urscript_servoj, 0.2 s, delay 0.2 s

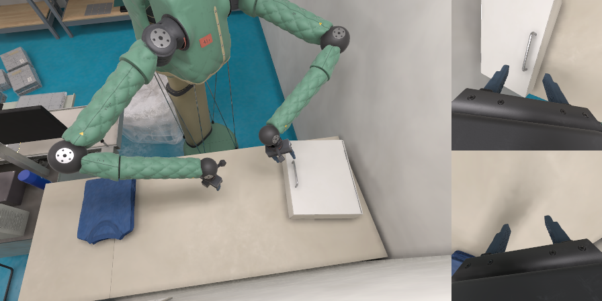R joints 56 82 -88 126 66 -67 -47, 502 -461 199, 0 0 -100, 100 9 0, 70. L joints 86 8 -108 99 57 -88 47, 722 -155 284, 45 22 -86, -67 -56 -49, 70. Torso joints 926. Base. Camera 825 -697 1313, -31 34 -89, 78 63 -3
servoj([0.9801, 1.4375, -1.5329, 2.1961, 1.1581, -1.1754, -0.8214]) # right
rq_move(92) # right
servoj([1.5057, 0.1333, -1.8918, 1.7333, 0.9882, -1.5388, 0.8121]) # left
rq_move(92) # left
set_torso([0.926])
set_base([0.000, 0.000, 0.0000])

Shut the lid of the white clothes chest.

servoj([1.5139, 0.1387, -1.8675, 1.7458, 1.0203, -1.5467, 0.8046]) # left
set_base([0.000, 0.000, -0.0002])
